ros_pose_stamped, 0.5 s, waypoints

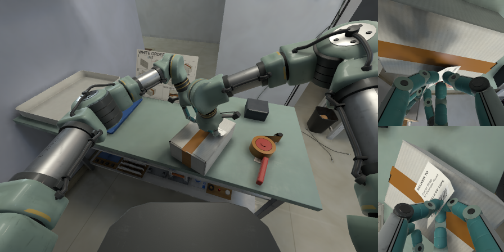R 519 -94 176, 30 -23 -93, -74 56 -38, 0, tips 0 -8 145, 4 2 145, -5 2 145. L 581 -47 184, -17 -44 -88, 97 9 -24, 7, tips 0 11 147, 11 -6 146, -10 -6 146. Base. Head 0 46. Camera 108 0 627, 69 0 -72, 0 -100 0
right_pose: {position: {x: 0.5189, y: -0.0938, z: 0.1755}, orientation: {x: -0.439, y: 0.878, z: -0.173, w: 0.085}}
right_gripper: {position: 0.0000}
right_thumb: {thumb_x: 0.0000, thumb_y: -0.0080, thumb_z: 0.1448}
right_index: {index_x: 0.0041, index_y: 0.0019, index_z: 0.1454}
right_middle: {middle_x: -0.0050, middle_y: 0.0019, middle_z: 0.1451}
left_pose: {position: {x: 0.5807, y: -0.0471, z: 0.1838}, orientation: {x: 0.633, y: 0.735, z: -0.229, w: 0.078}}
left_gripper: {position: 0.0075}
left_thumb: {thumb_x: 0.0000, thumb_y: 0.0115, thumb_z: 0.1466}
left_index: {index_x: 0.0105, index_y: -0.0058, index_z: 0.1461}
left_middle: {middle_x: -0.0101, middle_y: -0.0060, middle_z: 0.1462}
base: {forward: 0.0000, left: 0.0000, turn_left: 0.000}
head: {pan: -0.001, tilt: 0.800}

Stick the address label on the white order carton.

right_pose: {position: {x: 0.5091, y: -0.0879, z: 0.1451}, orientation: {x: -0.438, y: 0.878, z: -0.172, w: 0.085}}
right_gripper: {position: 0.0456}
right_thumb: {thumb_x: 0.0000, thumb_y: 0.0215, thumb_z: 0.1223}
right_index: {index_x: -0.0317, index_y: -0.0187, index_z: 0.1064}
right_middle: {middle_x: 0.0298, middle_y: -0.0170, middle_z: 0.1085}
left_pose: {position: {x: 0.5718, y: -0.1297, z: 0.1333}, orientation: {x: 0.633, y: 0.735, z: -0.229, w: 0.080}}
left_gripper: {position: 0.0081}
left_thumb: {thumb_x: 0.0000, thumb_y: 0.0117, thumb_z: 0.1467}
left_index: {index_x: 0.0108, index_y: -0.0061, index_z: 0.1463}
left_middle: {middle_x: -0.0104, middle_y: -0.0063, middle_z: 0.1464}
base: {forward: 0.0001, left: 0.0002, turn_left: 0.000}
head: {pan: 0.002, tilt: 0.800}
